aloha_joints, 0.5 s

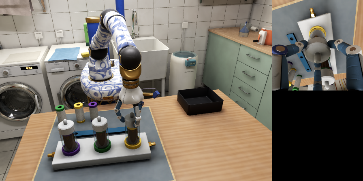R joints -20 45 -12 65 9 70 52, 625 133 1029, 1 0 -100, 72 -70 1, 51, tips 0 -34 146, 29 17 146, -29 17 146. Torso joints 582. Base. Camera 1278 70 1507, -88 11 -47, 13 99 -2
[-0.349, 0.788, -0.213, 1.139, 0.155, 1.226, 0.915, 0.36, 0.000, -0.034, 0.146, 0.029, 0.017, 0.146, -0.029, 0.017, 0.146, 0.582, 0.000, 0.000, 0.000]

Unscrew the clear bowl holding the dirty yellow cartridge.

[-0.221, 0.775, 0.025, 1.143, -0.028, 1.216, -0.116, 0.26, 0.000, -0.017, 0.141, 0.010, 0.005, 0.138, -0.009, 0.005, 0.138, 0.582, 0.000, 0.000, 0.000]
